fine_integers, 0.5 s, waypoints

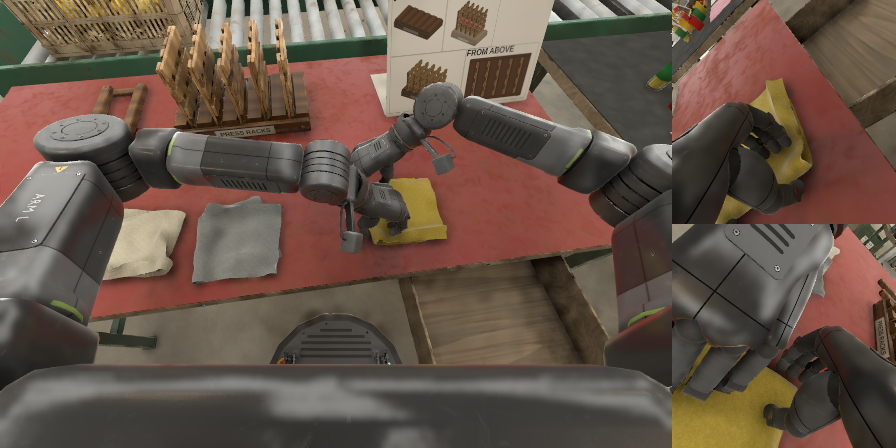R 445 -71 821, 0 0 -100, -17 98 0, 40, tips 15 19 124, 21 74 125, 4 75 126, -13 75 121, -27 77 109. L 340 -92 821, 0 0 -100, -17 98 0, 40, tips 15 -19 124, 21 -74 125, 4 -75 125, -13 -74 122, -27 -77 109. Base. Head 0 57. Camera 106 -1 1306, 46 0 -89, 0 -100 0
44461,-7056,82129,-2748,31249,-27,4005,1512,1919,12433,2136,7378,12506,418,7468,12559,-1292,7472,12131,-2738,7689,10932,34034,-9157,82064,2723,-31288,53,3979,1491,-1943,12410,2116,-7381,12503,406,-7462,12507,-1265,-7447,12202,-2734,-7652,10896,0,0,0,12,10016

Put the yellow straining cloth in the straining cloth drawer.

44518,-6978,81476,-2744,31253,-33,4016,1535,1891,12429,2134,7382,12503,420,7472,12556,-1289,7475,12128,-2744,7703,10932,34075,-9164,81416,2725,-31294,56,3993,1497,-1957,12415,2095,-7401,12502,409,-7467,12503,-1260,-7376,12205,-2728,-7670,10896,1,4,6,38,10008
